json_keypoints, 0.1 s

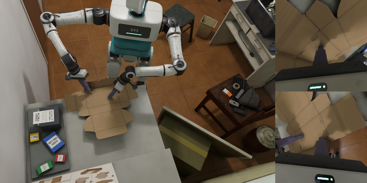R 454 -257 878, 22 43 -88, -22 -85 -47, 0. L 473 -107 858, 23 -43 -88, 91 -22 35, 0. Base. Camera 1146 -33 2144, -49 7 -87, -7 99 12
{"right": {"points": [428.1, -308.8, 983.6, 456.1, -248.7, 883.1, 451.8, -265.7, 873.6]}, "left": {"points": [445.4, -56.3, 963.2, 481.9, -109.7, 861.6, 463.7, -105.3, 854.7]}, "base": [0.0, 0.0, 0.000]}

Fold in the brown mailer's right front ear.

{"right": {"points": [422.0, -302.1, 978.9, 445.3, -241.5, 877.5, 440.8, -258.7, 868.2]}, "left": {"points": [444.5, -57.0, 954.2, 479.4, -109.5, 851.6, 460.9, -105.0, 845.0]}}
